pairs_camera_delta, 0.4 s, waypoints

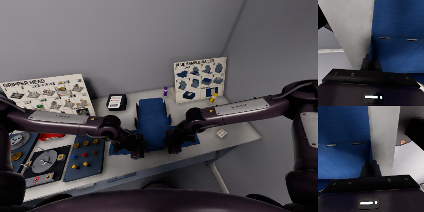R 36 229 590, -35 59 73, 11 80 -59, 11. L -69 241 585, 36 52 77, -13 -79 59, 11. Base. Head 0 49. Camera 626, 0 -66 -75

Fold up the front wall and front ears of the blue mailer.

R: position x=+7 y=+4 z=-3 rotation rx=-0.1 ry=+4.2 rz=+4.8 grip=-11 | L: position x=+7 y=-5 z=+6 rotation rx=-0.1 ry=+4.6 rz=+6.0 grip=-11 | base forward=+0 left=+0 turn_left=+0.0 | head pan=-0.1 tilt=-0.1
